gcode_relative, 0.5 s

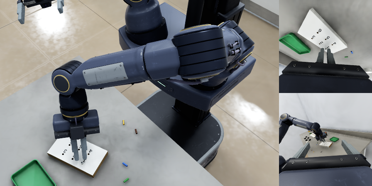R 410 -235 227, 53 84 -7, 82 -53 -20, 110. L 558 125 47, 29 34 -89, -86 50 -9, 10. Camera 681 494 777, -41 -45 -79, -74 67 0

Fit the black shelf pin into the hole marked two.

T2 G91 G1 X-12.7 Y-11.8 Z24.8 A-15.4 B-2.6 C12.9 S12.7
